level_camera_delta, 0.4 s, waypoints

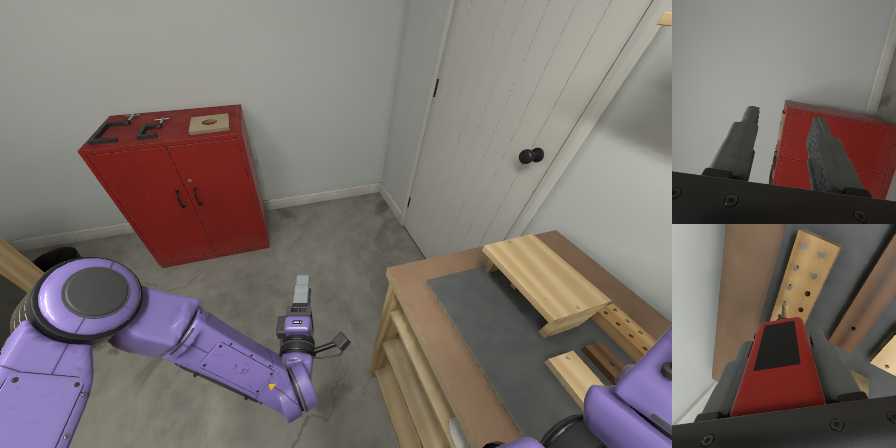R 686 457 208, 24 93 29, -65 37 -66, 46. L -74 528 353, 0 -2 100, 0 100 2, 44. Base. Head -15 43. Camera 656, 0 68 73, 100 0 0

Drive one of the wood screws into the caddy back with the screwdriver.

R515495520486500511490 L501500501500500500500 B500500500 E501501
